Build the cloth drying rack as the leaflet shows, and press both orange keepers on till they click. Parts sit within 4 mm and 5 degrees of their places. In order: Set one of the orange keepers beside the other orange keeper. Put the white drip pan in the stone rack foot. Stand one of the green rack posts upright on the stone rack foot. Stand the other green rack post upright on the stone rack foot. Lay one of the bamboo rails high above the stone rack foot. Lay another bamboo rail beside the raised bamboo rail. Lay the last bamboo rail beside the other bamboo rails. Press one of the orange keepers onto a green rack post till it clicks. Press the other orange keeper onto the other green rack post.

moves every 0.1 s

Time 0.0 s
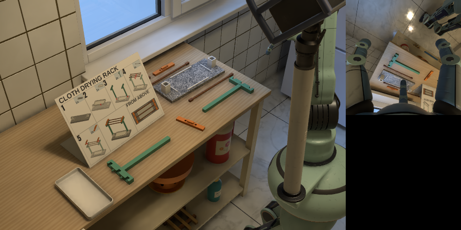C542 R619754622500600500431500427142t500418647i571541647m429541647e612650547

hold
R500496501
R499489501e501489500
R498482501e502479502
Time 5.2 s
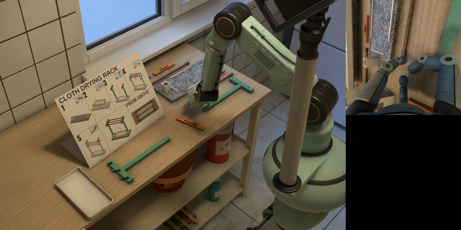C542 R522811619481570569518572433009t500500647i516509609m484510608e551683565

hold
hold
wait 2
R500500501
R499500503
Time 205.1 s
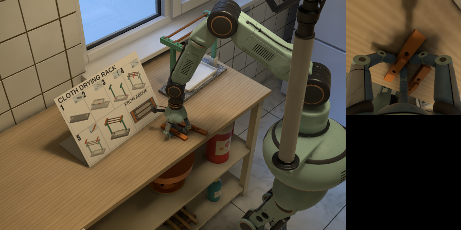C542 R504820574500600501562499578027t500474633i519511633m485509633e544681565

Rt500509496i490494494m507496494
Rt500509496i489494494m509494493
R500499500i493495495
Rt500509496i494494497m507492495
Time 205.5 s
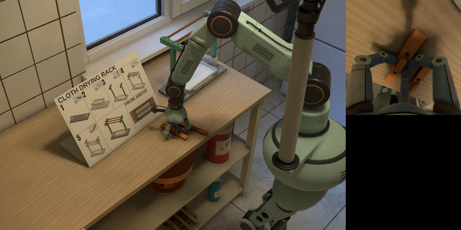C542 R504820574500600501562499578019t500477632i512509630m490509630e544681565

Rt500510496i497494498m505492496
Rm504491496
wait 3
Rm504490495
hold
R500499500
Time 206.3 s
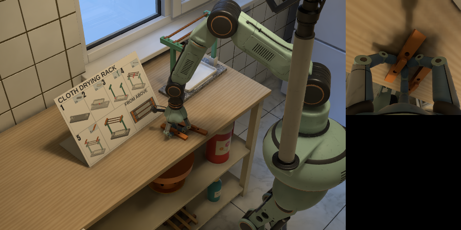C542 R504820574500600501562499578018t500477633i512509631m490509631e544681565

R500498500t500510495i498493497m503489495
R500495500
R500492500
R500489500t500509495i495495495m507493494
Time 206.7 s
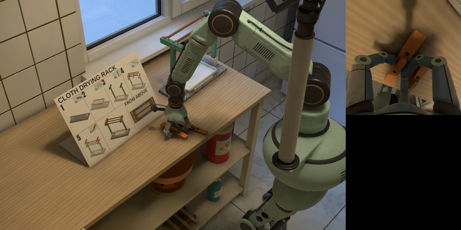C542 R504818574500600501562499578018t500477633i511509631m490509631e545679565

R500487500
R500490500
hold
hold
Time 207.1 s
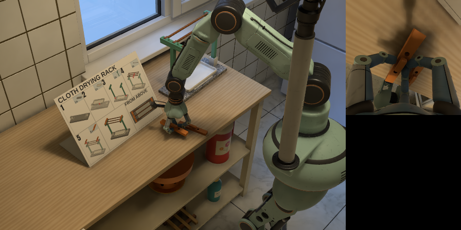C542 R504814574500600501562499578017t500477632i510510629m492510631e546676564

R500500500i498494497m504492495
R499496502
R497492505
R494483511
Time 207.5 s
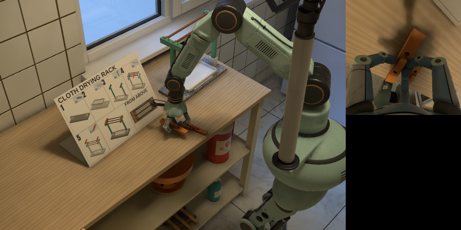C542 R503812575500600501562499578016t500477632i510509629m492510631e547675564

R490473518
R486461525
R485454529500501500500
R485453530
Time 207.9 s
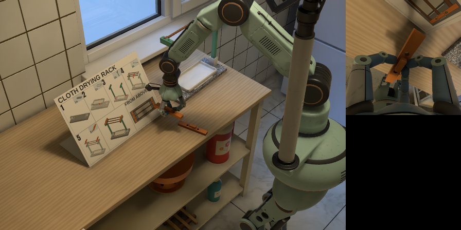C542 R498796585499600501563500578017t500477632i510509629m492510631e553669567

R486456529i498494498m503491495
R485454531
R486452532500501499500
R488450534
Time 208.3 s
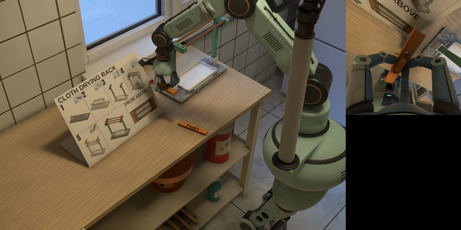C542 R491775598500600501563500577016t500477632i510509630m492509631e558665570

R490452534
R493456533
R497458533
R503460533500501499500i499493498m503490495
